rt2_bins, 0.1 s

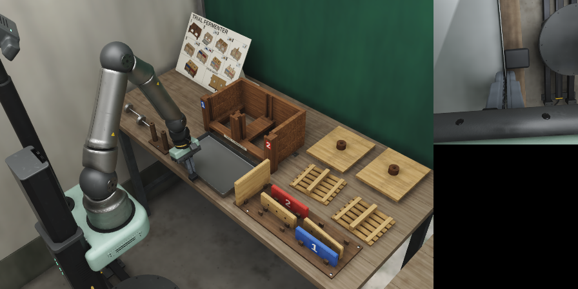R 398 19 15, 0 -21 -98, -100 1 -1, 3. Base. Camera -274 -1039 1234, 45 60 -66, 74 -66 -9

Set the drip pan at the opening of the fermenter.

0 135 128 128 128 128 128 255 128 128 128
